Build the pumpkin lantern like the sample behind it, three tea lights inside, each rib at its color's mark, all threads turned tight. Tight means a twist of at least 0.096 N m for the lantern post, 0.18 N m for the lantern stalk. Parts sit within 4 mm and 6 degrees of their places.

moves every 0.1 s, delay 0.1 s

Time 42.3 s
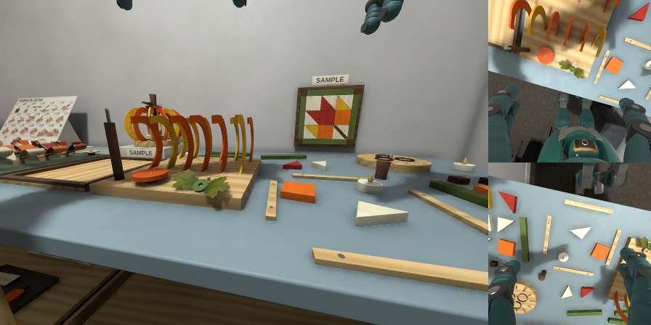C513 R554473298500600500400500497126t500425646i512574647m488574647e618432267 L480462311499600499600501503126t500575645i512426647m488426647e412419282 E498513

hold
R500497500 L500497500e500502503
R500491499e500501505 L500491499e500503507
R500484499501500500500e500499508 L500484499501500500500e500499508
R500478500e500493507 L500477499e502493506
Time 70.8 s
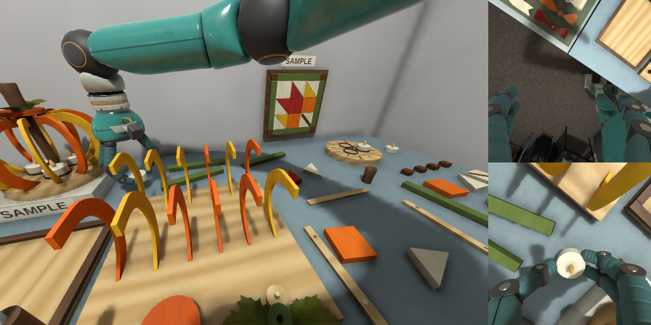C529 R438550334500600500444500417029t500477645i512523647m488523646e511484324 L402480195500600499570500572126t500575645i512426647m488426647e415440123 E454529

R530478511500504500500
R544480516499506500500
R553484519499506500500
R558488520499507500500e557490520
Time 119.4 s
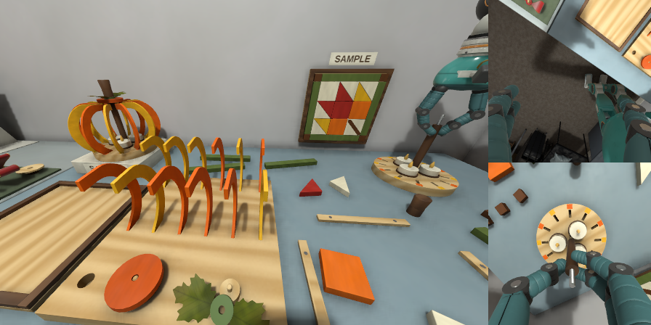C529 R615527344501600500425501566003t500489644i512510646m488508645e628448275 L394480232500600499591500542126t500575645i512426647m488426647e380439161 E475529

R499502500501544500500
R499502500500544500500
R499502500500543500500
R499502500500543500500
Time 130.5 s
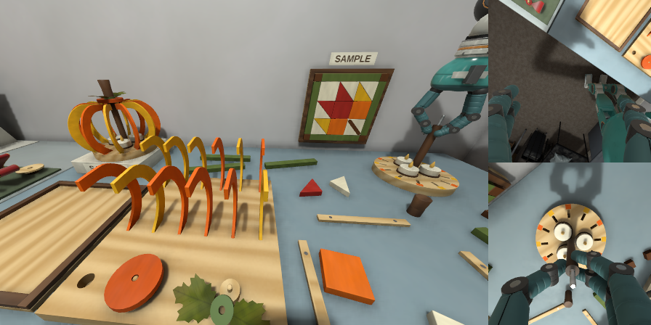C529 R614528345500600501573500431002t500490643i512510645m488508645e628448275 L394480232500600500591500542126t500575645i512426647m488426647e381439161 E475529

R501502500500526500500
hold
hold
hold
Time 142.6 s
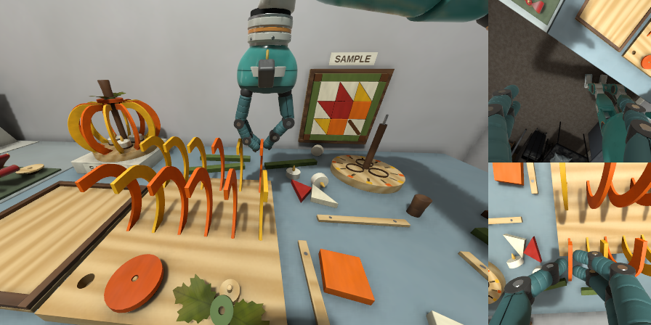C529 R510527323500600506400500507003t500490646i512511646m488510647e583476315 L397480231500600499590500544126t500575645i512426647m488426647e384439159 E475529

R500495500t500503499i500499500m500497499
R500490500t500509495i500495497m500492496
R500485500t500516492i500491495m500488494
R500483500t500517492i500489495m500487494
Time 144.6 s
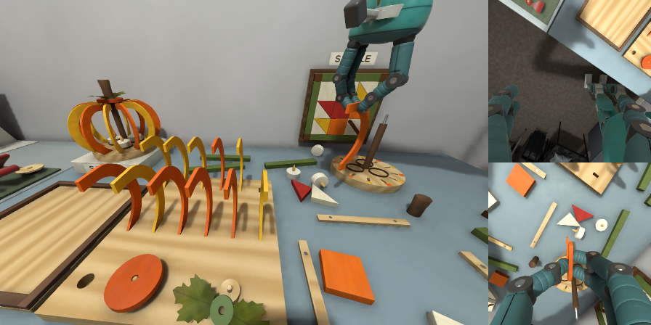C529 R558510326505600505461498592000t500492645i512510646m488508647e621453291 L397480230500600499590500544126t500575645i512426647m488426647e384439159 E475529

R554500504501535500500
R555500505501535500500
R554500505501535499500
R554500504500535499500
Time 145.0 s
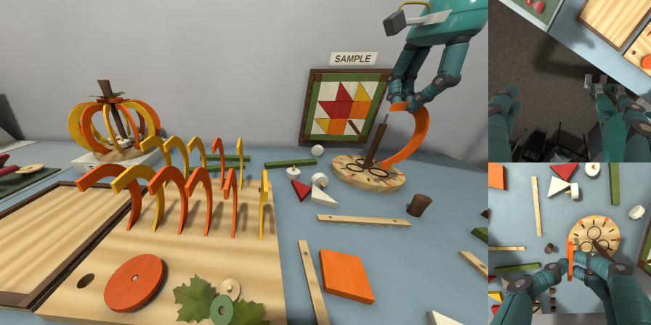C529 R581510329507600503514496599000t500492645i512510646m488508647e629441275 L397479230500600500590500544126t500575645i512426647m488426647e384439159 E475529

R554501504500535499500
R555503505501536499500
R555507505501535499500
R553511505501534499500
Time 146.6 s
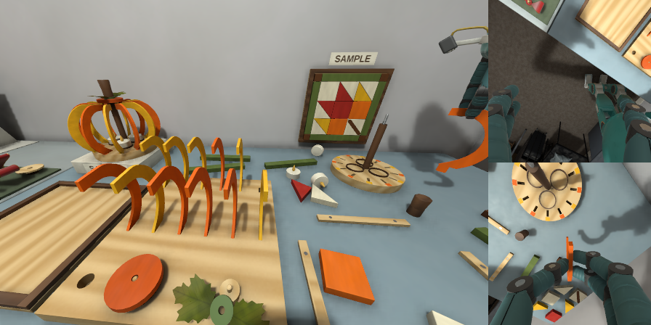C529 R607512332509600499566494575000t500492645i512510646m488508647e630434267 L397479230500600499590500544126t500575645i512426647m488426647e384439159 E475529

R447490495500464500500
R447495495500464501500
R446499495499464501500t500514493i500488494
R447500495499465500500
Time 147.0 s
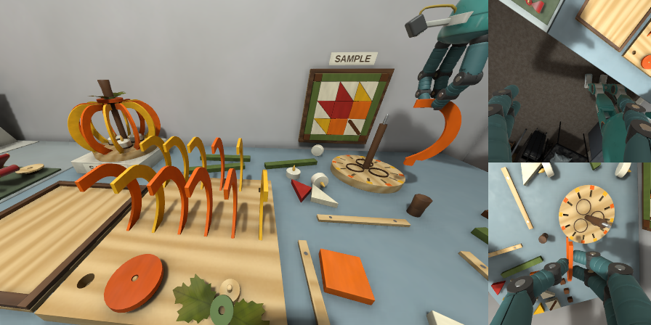C529 R584509330508600504517495598000t500492645i512510646m488508647e629440274 L397479230500600499590500544126t500575645i512426647m488426647e384439159 E475529

R447501495500465500500
R447501495500464501500e486523532
R447501494500464500500e482525534
R446499495500464500500e477526536
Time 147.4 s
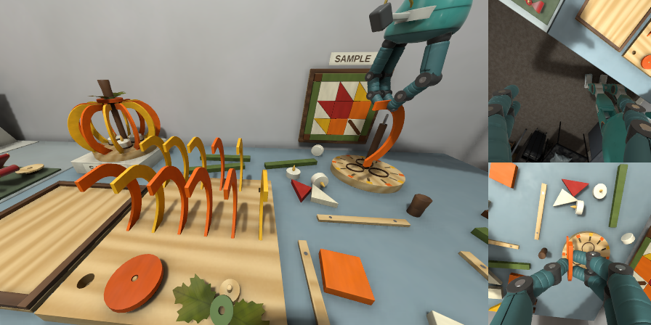C529 R561509327506600508464494593000t500492645i512510646m488508647e623451288 L397479230500600500590500544126t500575645i512426647m488426647e384439159 E475529

R447501495499464500500
R448499496500465501500
R448504494499465501500
R447505495500464500500
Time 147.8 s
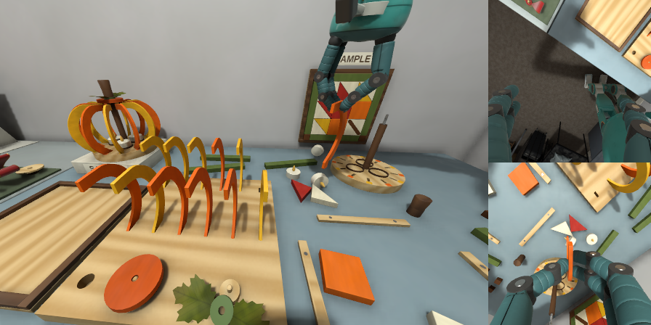C529 R538510325500600509421495561000t500492645i512510646m488508647e609462303 L397480231500600499590500544126t500575645i512426647m488426647e384439159 E475529

R448509496500464500500
R450514496500466501500
R454518496500469501500
R466520496500477500500
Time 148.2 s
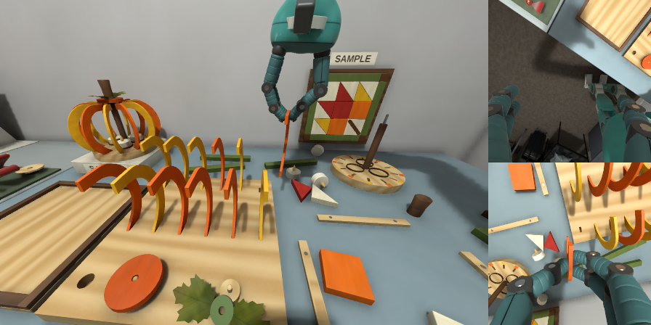C529 R516515323496600508401495514000t500492645i512510646m488508647e591471313 L397480230500600499590500544126t500575645i512426647m488426647e384439159 E475529

R479519497501485500500
R490512499501493501500
R498504500500498501500
hold
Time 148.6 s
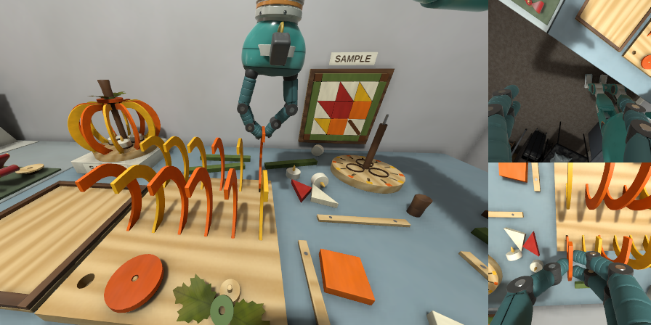C529 R510521323495600507400495500000t500492645i512510646m488508647e586474314 L397479230500600499590500544126t500575645i512426647m488426647e385439159 E475529

hold
R500503500501501499500
R500507501503501499500
R500509501
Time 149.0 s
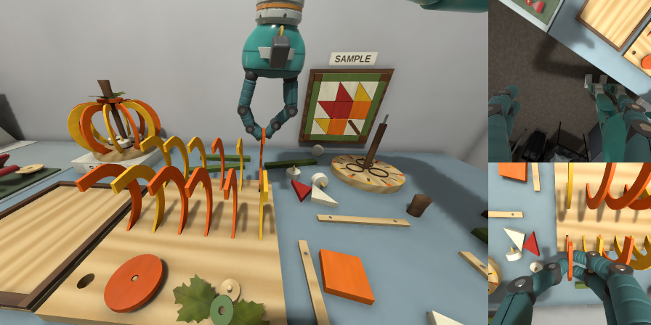C529 R510522323495599509400495501000t500492645i512510646m488508647e586475314 L397480231500600499590500544126t500575645i512426647m488426647e384439159 E475529

R501509500
R501506500
R501506500
hold
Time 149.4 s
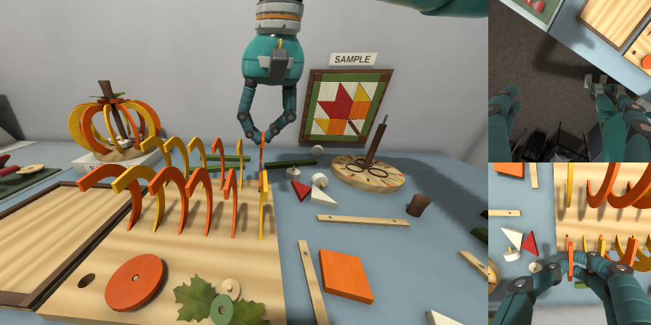C529 R510524324495599511400495502000t500493645i512510645m488508646e587476314 L396480233500600499591500542126t500575645i512426647m488426647e382439161 E475529

hold
R501502500
R501498500
R501495501
R500491501
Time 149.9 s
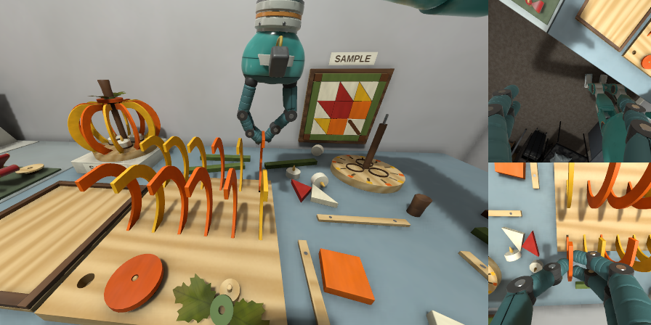C529 R510523322496599510400495502000t500492645i512510645m488508646e585475312 L394480232500600499591500542126t500575645i512426647m488426647e380439161 E475529

R500493500
hold
hold
hold
R500503500499500500500
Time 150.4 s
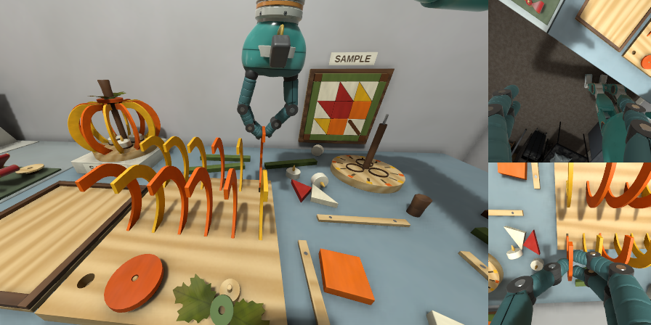C529 R510521322496599510400495503000t500492645i512510645m488508646e585474312 L394480232500600500591500542126t500575645i512426647m488426647e380439161 E475529

R500507500
R500510500
R500510500
R500506500
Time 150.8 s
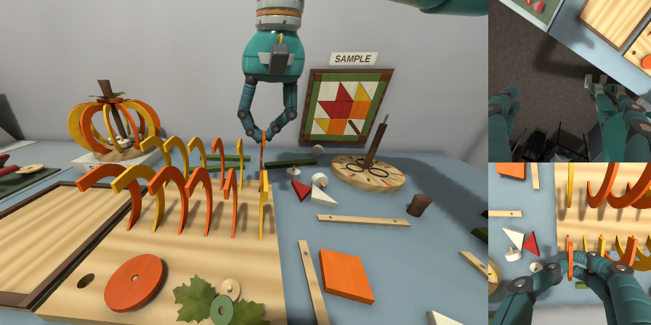C529 R510524323495599509400495501000t500492645i512510645m488508646e586476314 L397479231500600499590500544126t500575645i512426647m488426647e384439159 E475529

hold
hold
R500503500
R500506500
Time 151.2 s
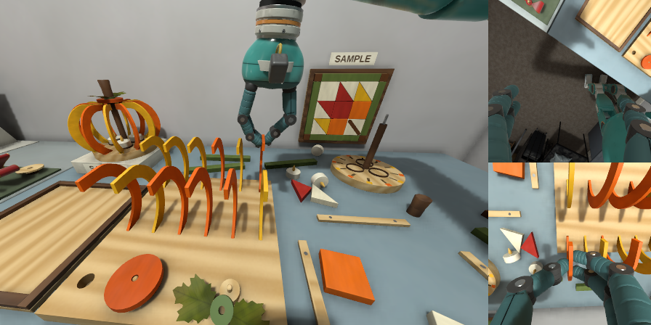C529 R510525323495599509400495501000t500492645i512510645m488508646e587476314 L397479230500600500590500544126t500575645i512426647m488426647e384439159 E475529

R500507500
R500505500
hold
hold
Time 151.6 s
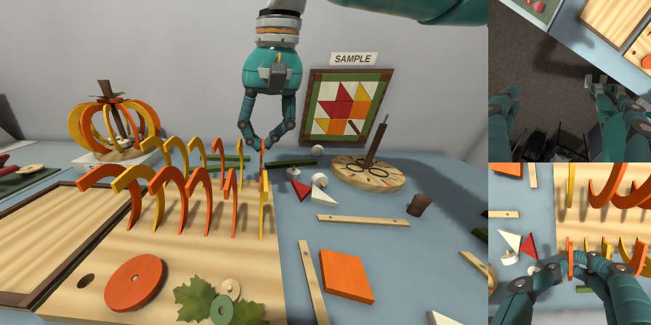C529 R510527323495599509400495501000t500492645i512510645m488508646e587477314 L397480230500600500590500544126t500575645i512426647m488426647e384439159 E475529

Rt500507497i500494498m500493497
Rt500499500i500499500m500499500
Rt500498500i500501500m500501500
Rt500498500i500503500m500503500
Rt500497500i500504500m500504500
Rt500491500i500509500m500509500
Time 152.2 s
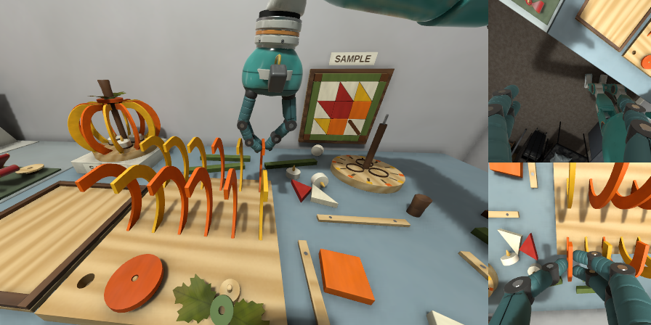C529 R510527323495599509400495501005t500489645i512512646m488511647e587478314 L397480231500600499590500544126t500575645i512426647m488426647e384439159 E475529

Rt500490500i500509501m500509500
Ri500505501
hold
hold
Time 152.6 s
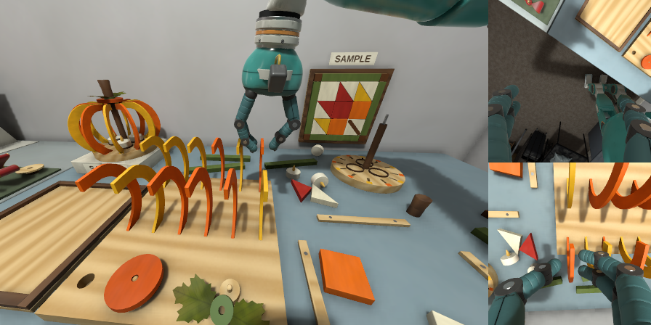C529 R510527323495599509400495501023t500480645i512520647m488519647e587478314 L397479231500600499590500544126t500575645i512426647m488426647e384439159 E475529

hold
hold
hold
hold
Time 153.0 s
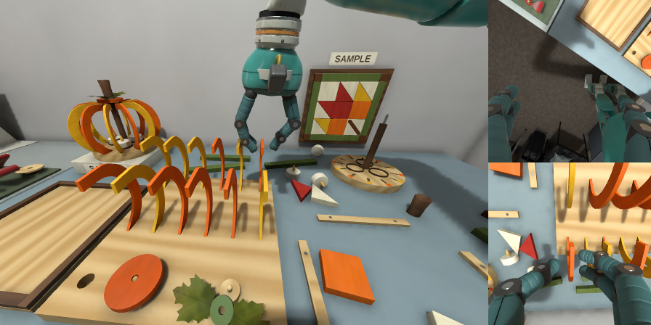C529 R510527323495599509400495501023t500479645i512520647m488520647e587478314 L397479230500600499590500544126t500575645i512426647m488426647e384439159 E475529

hold
hold
R500499500
R500496500
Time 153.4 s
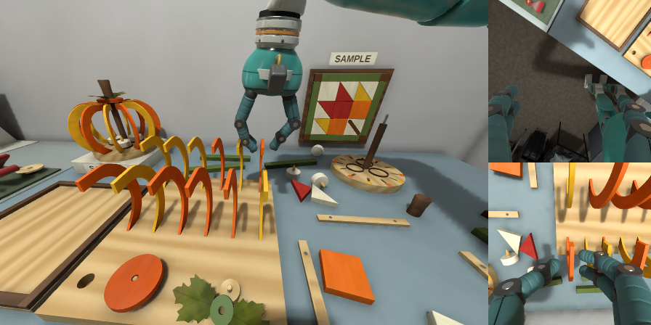C529 R510527323495599509400495501023t500479645i512520647m488520647e587477314 L397480231500600499590500544126t500575645i512426647m488426647e384439159 E475529

R500492500
R501489500e500490501
R501485499
R500482499
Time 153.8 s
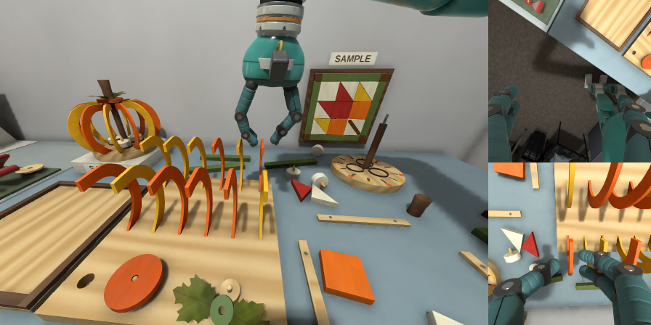C529 R511522323495599509400495501023t500479645i512520647m488520647e587474314 L397480231500600499590500544126t500575645i512426647m488426647e384439159 E475529

R500486499
R500493500
hold
hold
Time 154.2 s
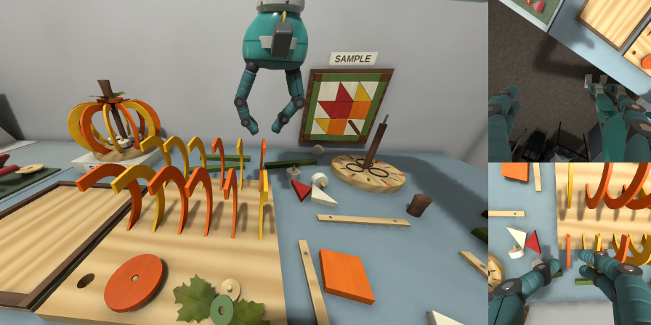C529 R510519322495599509400495503023t500479645i512520647m488520647e585472312 L394480232500600499591500542126t500575645i512426647m488426647e380439161 E475529

R507492502499501500500t500493500i500506500m500506500
R516484506499502500500
R531485511499504499500
R545491515498505499500t500498500i500503500
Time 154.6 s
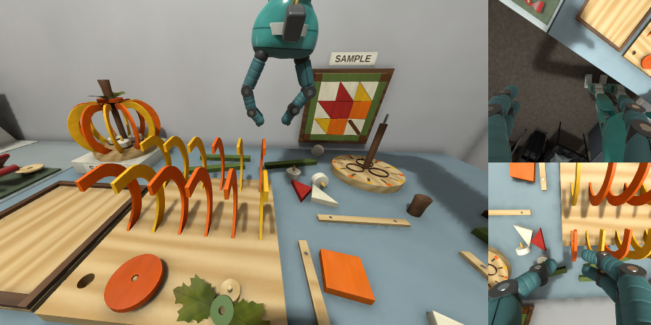C529 R518513325496600508400496504034t500473645i512525647m488525647e593469312 L397479230500600500590500544126t500575645i512426647m488426647e385439159 E475529

R552495518498506499500
R555495520498507499500
R556494520498508499500
R556494519498508499500
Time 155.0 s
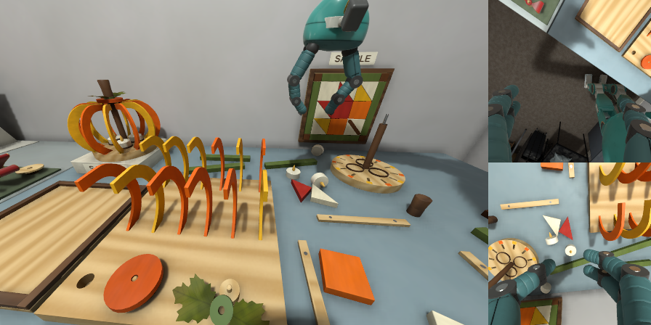C529 R541511333498600505401497514036t500473645i512526647m488526647e610463302 L397479231500600500590500544126t500575645i512426647m488426647e384439159 E475529

R556496519498507499500
R557497520498507499500
R557497520498507499500
R555497519498507499500
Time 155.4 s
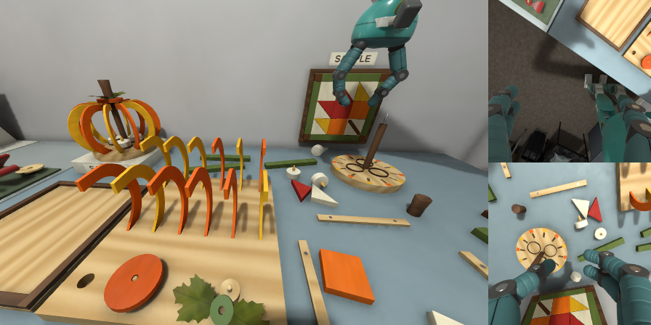C529 R565509342499600502403499525036t500473645i512526647m488526647e621456292 L397479231500600500590500544126t500575645i512426647m488426647e384439159 E475529

R552498518499507499500
R545502516499506499500
R531510511499504500500
R517515506
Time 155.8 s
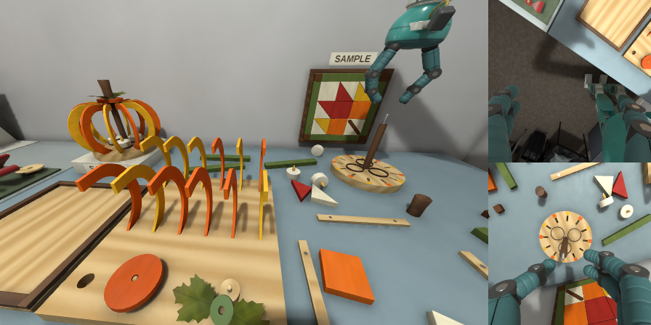C529 R584511347499600500406499535036t500473645i512526647m488526647e624453284 L394480232500600500591500542126t500575645i512426647m488426647e380439161 E475529

R506511502500501499500
hold
hold
R500500500
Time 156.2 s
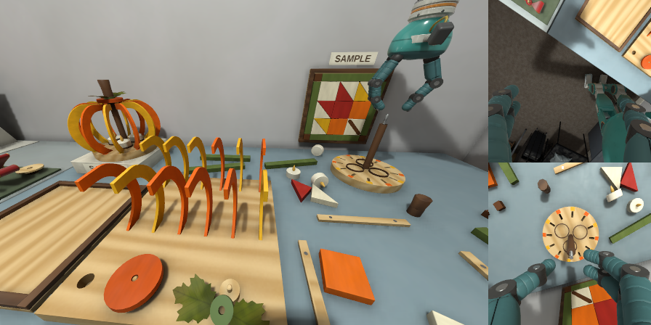C529 R586513349500600500406500534036t500473645i512526647m488526647e625453286 L397479230500600499590500544126t500575645i512426647m488426647e384439159 E475529

R500502500
R500510500
R500519500500499501500
R500525500e501501501
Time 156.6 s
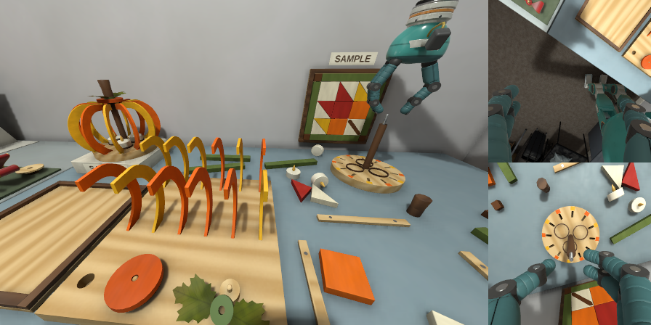C529 R586518347500600500406500535036t500473645i512526647m488526647e624454284 L394480232500600499591500542126t500575645i512426647m488426647e380439161 E475529

R500525500e499503502
R500521500
R500516499
hold
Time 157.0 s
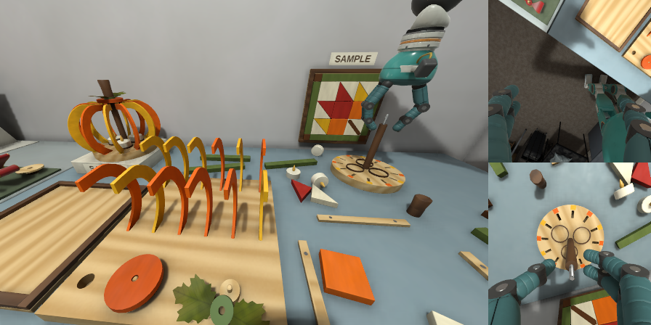C529 R586527349499600500406499533036t500473645i512526647m488526647e625456287 L397480230500600500590500544126t500575645i512426647m488426647e384439159 E475529

R500502500
R500500500
hold
Rt500504500i500496500m500495500
Ri500495500
Rt500504500i500495500m500495500
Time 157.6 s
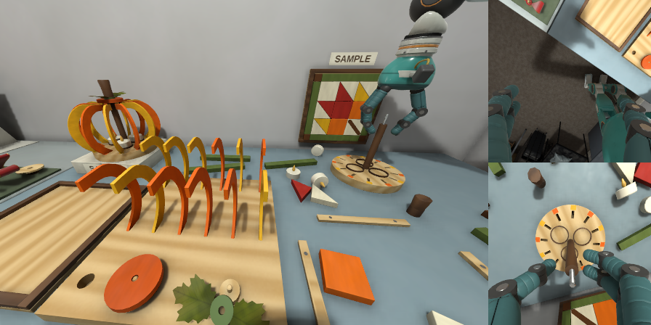C529 R586527349499600500406499533031t500475645i512524647m488523647e625456287 L397480231500600499590500544126t500575645i512426647m488426647e384439159 E475529

Rt500504500i500495500m500495500
Rt500504500i500495500m500495500
Rt500504500i500495500m500495500
Rt500504500i500495500m500495500
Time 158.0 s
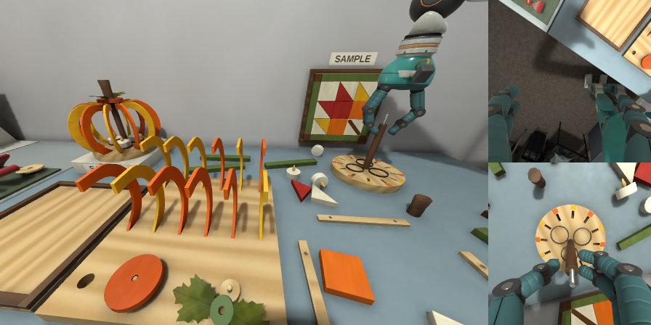C529 R586527349499600500406499533021t500480645i512518647m488517647e625456287 L397480231500600499590500544126t500575645i512426647m488426647e384439159 E475529

Rt500504500i500495500m500495500
Rt500504501i500495500m500495500
Rt500504501i500495500m500495500
Rt500505500
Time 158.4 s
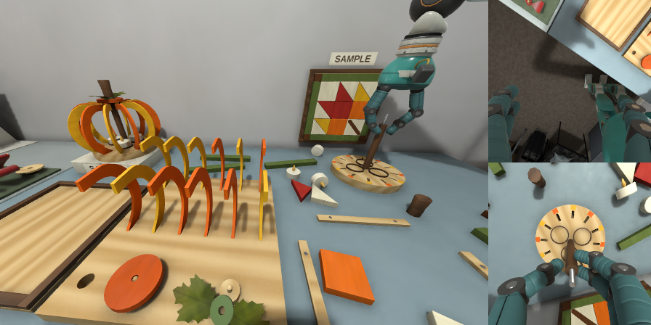C529 R586527349499600500406499533011t500484646i512512647m488513647e625456287 L397480231500600499590500544126t500575645i512426647m488426647e384439159 E475529

Rt500502499i500498499m500497499
Rt500506496i500495497m500494497
Rt500507496i500494497m500493496
Rt500508497m500493497
Rt500512495i500492497m500490496
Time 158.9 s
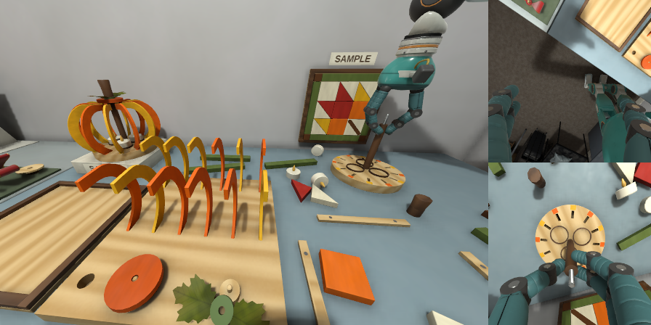C529 R586527349499600500406499533005t500488644i512509645m488510646e625456287 L397480231500600499590500544126t500575645i512426647m488426647e384439159 E475529

Rt500514494i500490496m500488495
hold
hold
Ri500492497
Rt500512494i500493497
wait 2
R500497500t500511495i500494498m500489496
R500495500
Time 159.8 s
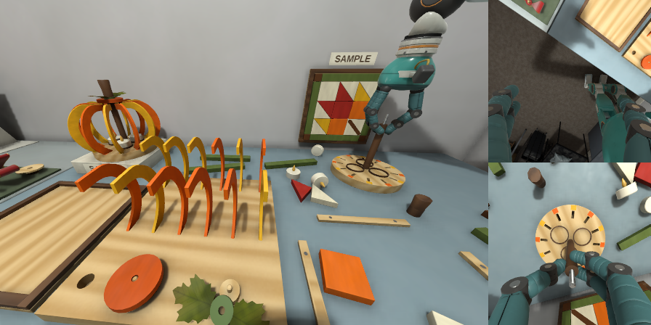C529 R586527349499600500406499533004t500488644i512508645m488510646e625456287 L397480231500600499590500544126t500575645i512426647m488426647e384439159 E475529

R500493500
R500493500
R500495500
R500497500t500512495i500492497m500488495
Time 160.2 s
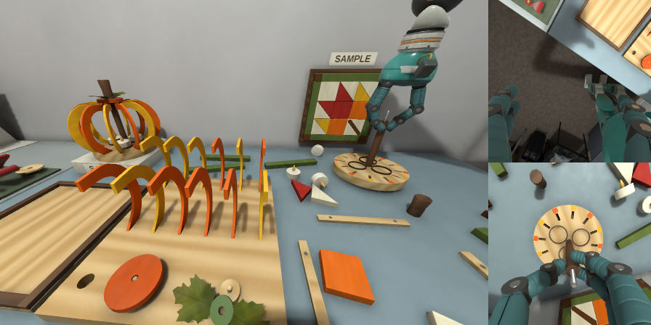C529 R586525349499600500406499533004t500488644i512509646m488510646e625455287 L397479230500600499590500544126t500575645i512426647m488426647e384439159 E475529

Rt500514494i500491496m500487494
R499498500
Ri500491496m500486494
R500499500
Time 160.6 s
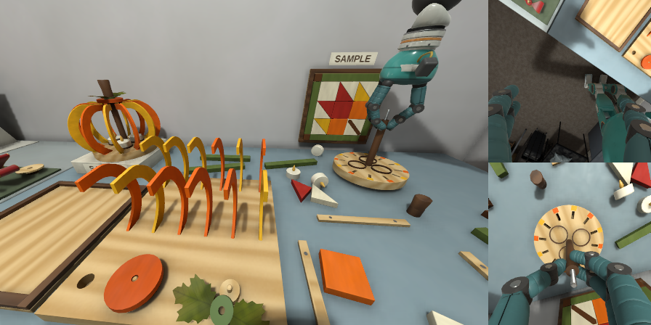C529 R586525349499600500406499533004t500488645i512508646m488510646e625455287 L397480230500600499590500544126t500575645i512426647m488426647e384439159 E475529

R505499499500503500500
R509499497500507500500t500512495i500492497m500487495
R512499496500514499500i500493497m500488495
R513499496500519499500t500511495
